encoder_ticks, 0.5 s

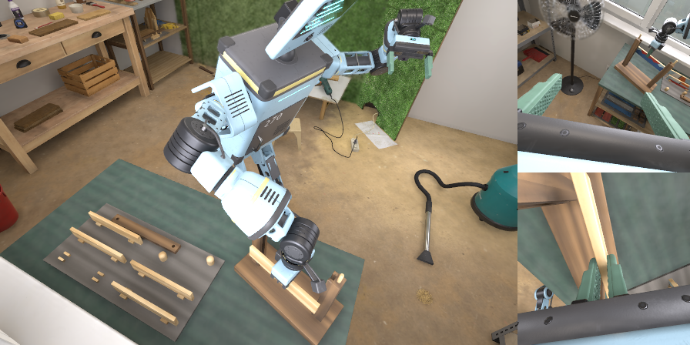R joints -35 132 32 85 -63 64 17, 529 -428 194, -1 -1 -100, 4 -100 1, 11. L joints 88 66 -17 124 -74 76 11, 420 243 526, 54 -69 -48, -77 -64 5, 110. Torso joints 448. Base. Camera 688 -727 930, -49 51 -71, 70 71 3
1650,3546,2411,3014,1333,2773,2237,11,3048,2800,1859,3459,1205,2918,2171,110,448,0,0,2048

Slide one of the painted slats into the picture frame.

1489,3585,2404,2957,1327,2633,2231,0,3047,2801,1861,3459,1205,2917,2170,110,448,0,0,2048
